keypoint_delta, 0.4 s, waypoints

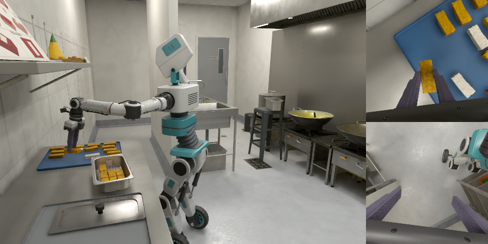R -14 132 2231, 0 100 0, -42 0 -91, 128. L -620 452 1293, -24 97 3, 14 1 99, 32. Base. Camera 555, 0 23 97, 100 1 0

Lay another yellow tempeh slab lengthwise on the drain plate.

R500500500 L610500454530501512491501536 B500500500
